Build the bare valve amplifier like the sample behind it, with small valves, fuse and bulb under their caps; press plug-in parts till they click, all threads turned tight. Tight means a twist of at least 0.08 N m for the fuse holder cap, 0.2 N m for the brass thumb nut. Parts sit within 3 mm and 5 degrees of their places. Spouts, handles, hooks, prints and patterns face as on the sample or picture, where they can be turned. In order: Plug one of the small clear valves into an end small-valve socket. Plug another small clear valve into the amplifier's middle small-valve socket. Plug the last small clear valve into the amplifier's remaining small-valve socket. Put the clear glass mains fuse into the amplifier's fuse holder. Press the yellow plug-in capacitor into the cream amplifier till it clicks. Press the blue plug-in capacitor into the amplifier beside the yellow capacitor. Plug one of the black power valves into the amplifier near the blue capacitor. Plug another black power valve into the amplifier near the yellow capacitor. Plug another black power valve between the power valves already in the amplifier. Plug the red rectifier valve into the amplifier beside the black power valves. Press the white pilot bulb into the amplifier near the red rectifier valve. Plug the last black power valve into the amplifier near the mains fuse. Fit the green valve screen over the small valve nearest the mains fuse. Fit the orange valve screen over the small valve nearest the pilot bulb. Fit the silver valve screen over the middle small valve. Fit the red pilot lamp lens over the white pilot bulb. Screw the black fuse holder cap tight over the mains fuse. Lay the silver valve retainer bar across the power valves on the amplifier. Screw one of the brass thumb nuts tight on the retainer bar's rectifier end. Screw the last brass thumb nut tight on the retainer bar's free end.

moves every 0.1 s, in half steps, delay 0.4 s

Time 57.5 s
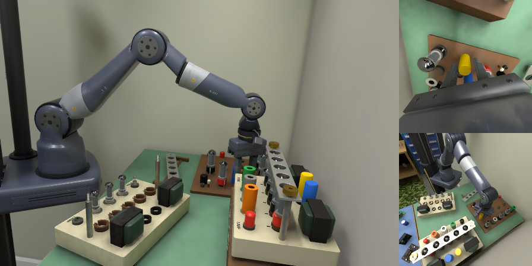C517 R545602466500600500409500459039e468507471

hold
hold
hold
R498488498
R498470498
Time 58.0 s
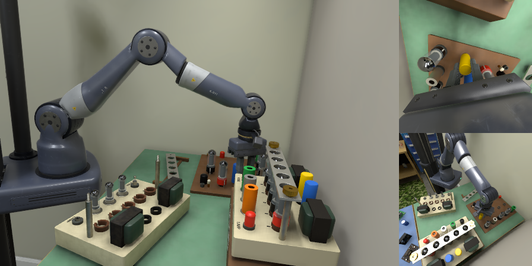C517 R545602466500600500409500459025e468507471

R485452490
R465444473
R447444456500502500500
R433450444500504500500
R426458437500506500500
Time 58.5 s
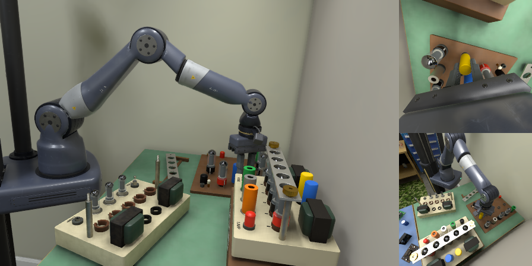C517 R545598465500600500409500459025e467506471

R422460435500506500500
R424464435500506502500
R424466435500508502500
R424468435500508500500
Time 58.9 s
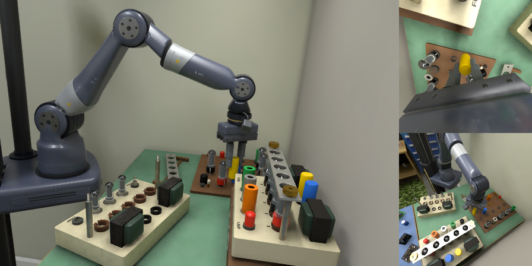C517 R533587455500600500408500461025e457496468

R424466435500506500500
R422468435500506502500
R420472433498508502500
R422480433498508500500
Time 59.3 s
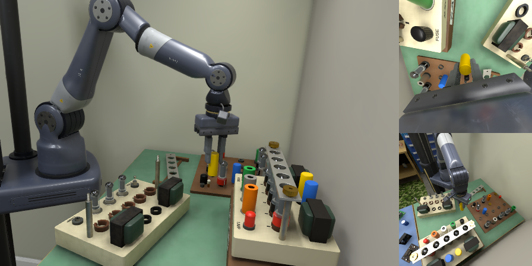C517 R516579441500600500406500466025e443487463

R422492433500506500500
R428516438500506502500
R437546447
R455562463500504502500
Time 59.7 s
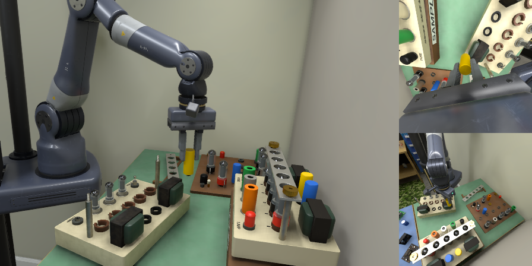C517 R499573426500600500404500471025e430481461

R476562481
R491546493
R498520500
hold
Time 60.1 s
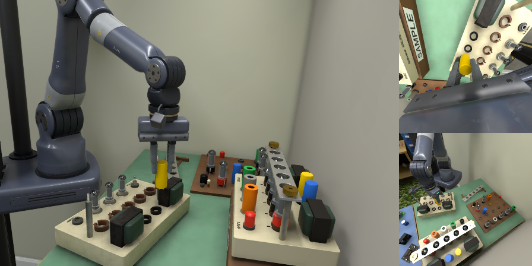C517 R484579413500600500403500475025e423479458

hold
hold
hold
hold
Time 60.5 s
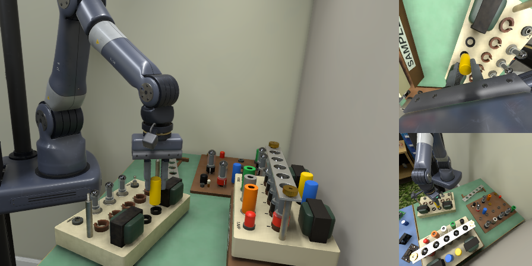C517 R482587411499600500403499476025e426481454

R502500502
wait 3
R502508500498500500500
R502516502
R502520502
R500520500
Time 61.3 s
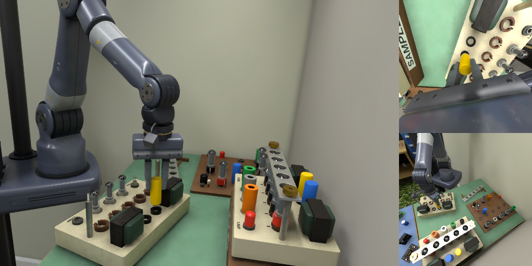C517 R482587411499600500403499476025e426481454

R500518500
R500524502
R500530500
R500532500
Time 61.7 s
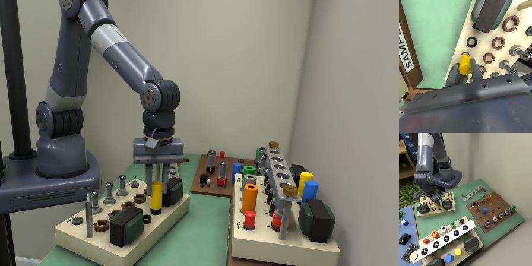C517 R483590411499600499403499476025e428482453

R500530500500500500500
hold
hold
R498520500
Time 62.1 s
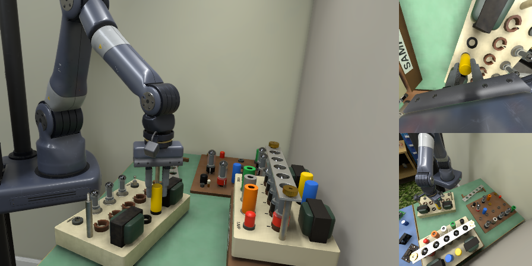C517 R483592412500600499403500476025e429482453

R498508500
R498502500
R498496500
hold
hold
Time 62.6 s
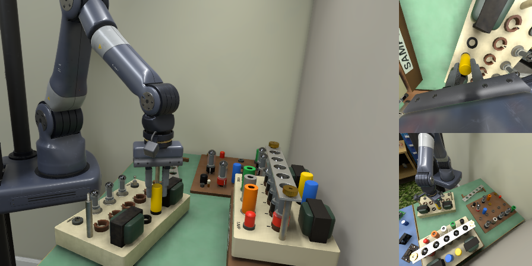C517 R483592412500600499403500476025e428482453

R498496500500500500514
hold
hold
hold
hold
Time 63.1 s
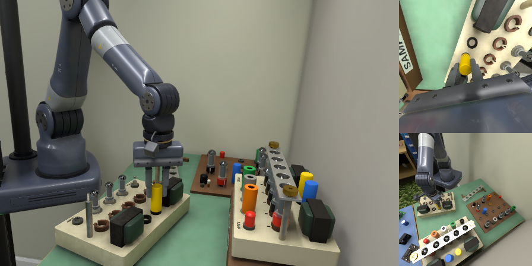C517 R483592411500600499403500476025e428482453

hold
R500496500
R500476500
R501456504
R512452518
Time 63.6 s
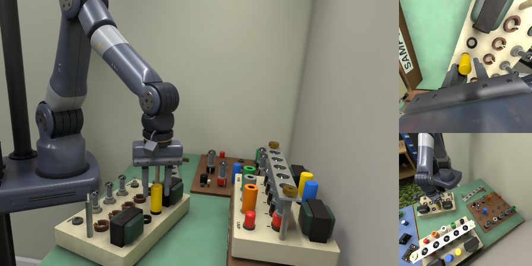C517 R483591411500600499403500476039e428482453

R528458534500502500500
R547472553500506500500
R561486569500510500500
R566494578500516500500
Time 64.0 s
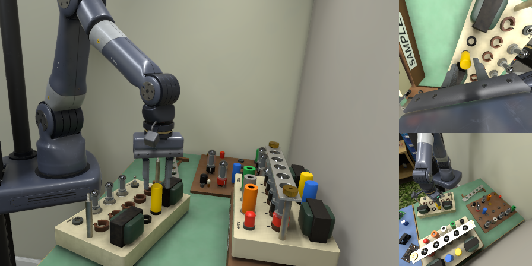C517 R483585412500600499403500476039e426481455

R566500578502520500500
R568502578502522500500
R566504576500520498500
R566504578500520498500
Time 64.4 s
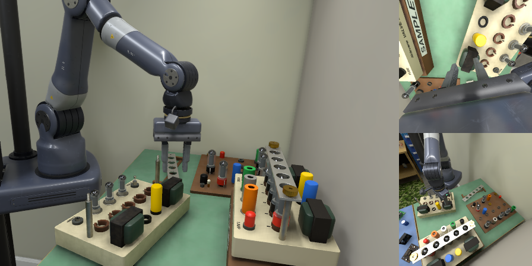C517 R494580425500600499402499482039e427480460

R566504578502522498500
R568504578502522498500
R568504578502522498500
R568506580500522500500
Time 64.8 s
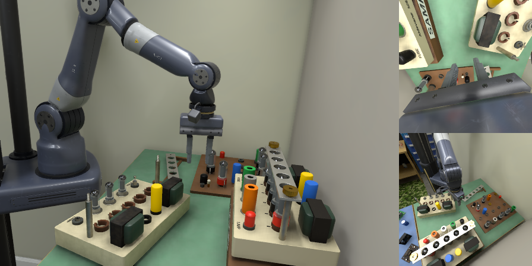C517 R509580442500600499400500497039e435483464

R566508578500520500500
R566514576502518498500
R563522571502514498500
R547532555500508498500
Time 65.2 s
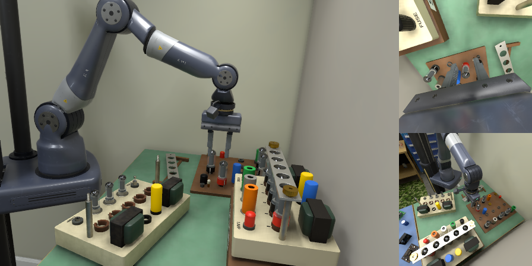C517 R524582459500600500401500514039e445487469

R529534536500504498500
R512522516
hold
hold
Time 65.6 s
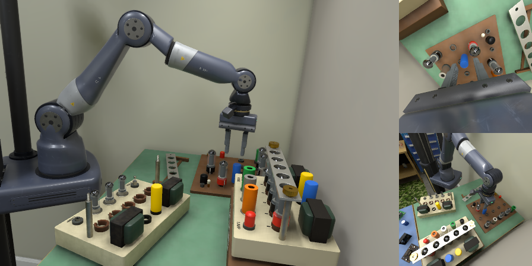C517 R538586476499600500403500526039e457496475

hold
hold
R500498500
R500508500
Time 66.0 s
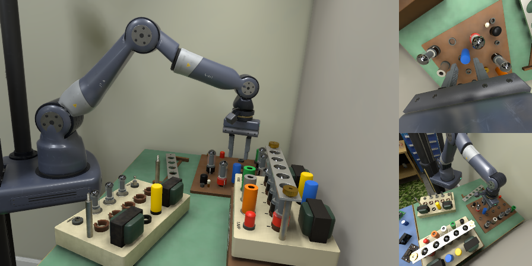C517 R541590479500600500404500527039e461500477

R500524500
R498538500
R498544500
R498540500
R498534500
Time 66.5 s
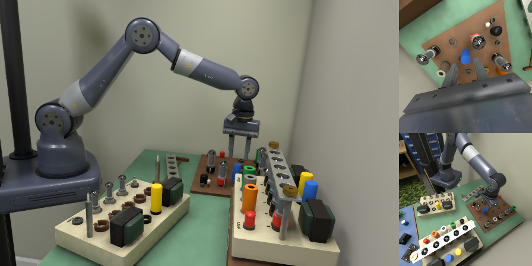C517 R541591479500600500404500527039e462500477

R498522500
R500508500
hold
R498498498
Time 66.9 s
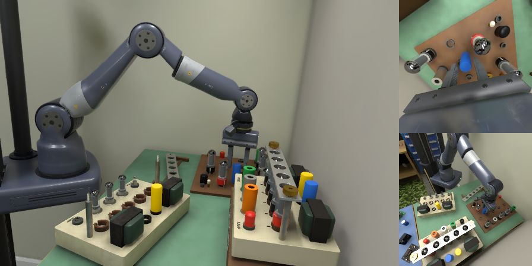C517 R541601479500600500404500527039e464503477

hold
hold
hold
hold
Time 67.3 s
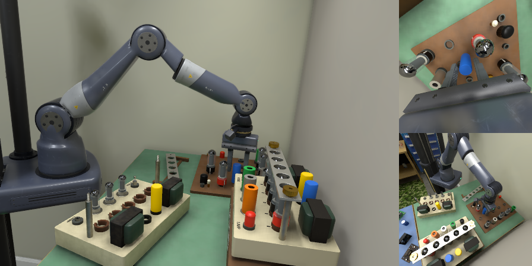C517 R541603479500600500404500527039e466504477

R496498499
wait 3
R500498500500500500461
hold
hold
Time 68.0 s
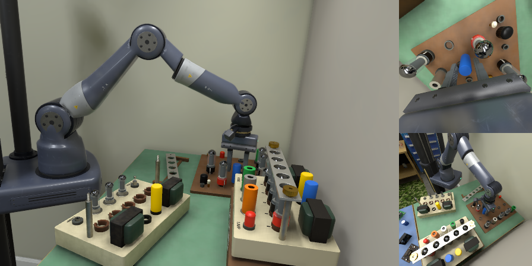C517 R541603479500600500404500527039e465504477

hold
hold
hold
hold
hold
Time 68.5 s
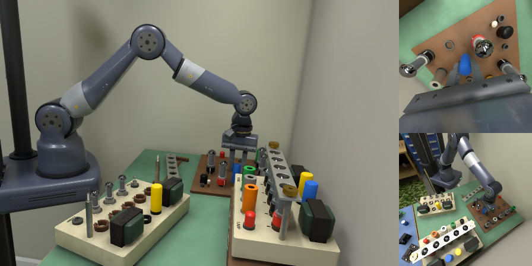C517 R541603479500600500404500527026e465504477

R498488498
R498470498
R496442497
R493418495
R486404484500498500500
R476402472500494500500
R465410459500492500500
